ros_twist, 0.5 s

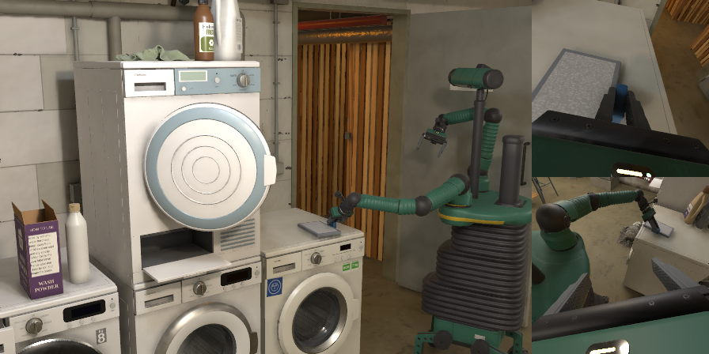R 307 -86 356, 6 80 -59, 95 14 28, 110. L 610 497 41, 65 -43 -62, -55 -83 0, 19. Base. Camera -641 3069 851, 53 -83 -20, -84 -54 0

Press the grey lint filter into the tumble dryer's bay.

right_twist: {linear: {x: 0.000, y: 0.000, z: 0.000}, angular: {x: 0.00, y: 0.00, z: 0.00}}
right_gripper: {position: 0.110}
left_twist: {linear: {x: -0.022, y: 0.007, z: -0.018}, angular: {x: 0.00, y: 0.00, z: -0.30}}
left_gripper: {position: 0.061}
cmd_vel: {linear: {x: 0.000, y: 0.000}, angular: {z: 0.000}}
